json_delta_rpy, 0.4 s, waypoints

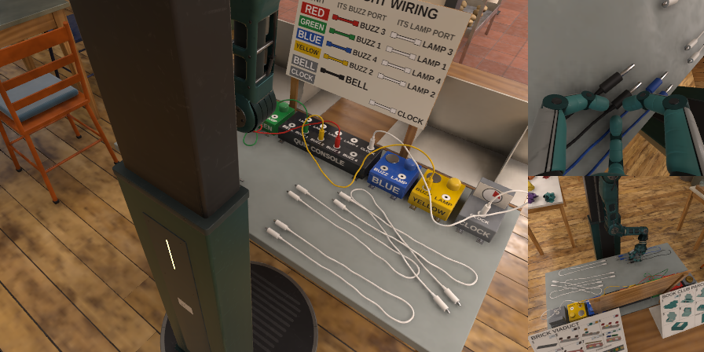R 122 148 10, -2 -52 -86, -89 -39 26, 23, tips 0 -20 136, 17 10 137, -18 10 136. Base. Camera -417 -411 781, 57 43 -70, 60 -80 1

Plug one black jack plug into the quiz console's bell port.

{"arm": {"position": {"x": -0.3, "y": -0.2, "z": -4.1}, "rotation": {"roll": 0.1, "pitch": 0.0, "yaw": 0.0}, "thumb": {"thumb_x": 0.0, "thumb_y": -0.6, "thumb_z": 0.3}, "index": {"index_x": 0.2, "index_y": 0.2, "index_z": 0.1}, "middle": {"middle_x": 0.6, "middle_y": -0.2, "middle_z": 0.4}}, "base": {"forward": 0.1, "left": 0.0, "turn_left": 0.0}}
